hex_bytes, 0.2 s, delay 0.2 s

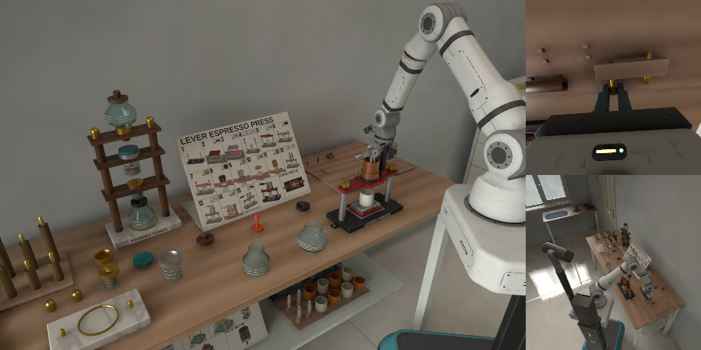R 422 692 1288, -1 100 2, 85 0 53, 13. Base. Camera 717, -1 47 88, 100 2 0

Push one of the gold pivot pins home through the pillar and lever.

73F7E5757800800800FF1800800800
